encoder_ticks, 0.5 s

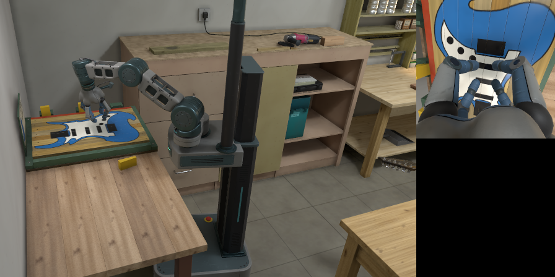R joints -73 97 51 55 49 70 -136, 494 -144 954, -14 -22 -97, 41 88 -26, 45, tips 0 -32 158, 32 0 157, 0 32 157, -32 0 157. Torso joints 592. Base. Camera 283 1530 1770, -16 -86 -49, -99 16 6
1218,3146,2623,2676,2611,2848,502,45,0,-32,158,32,0,157,0,32,157,-32,0,157,592,0,0,2048

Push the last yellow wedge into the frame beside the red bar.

1196,2967,2565,2878,2830,2874,471,45,0,-32,158,32,0,158,0,32,158,-32,0,158,592,0,0,2048
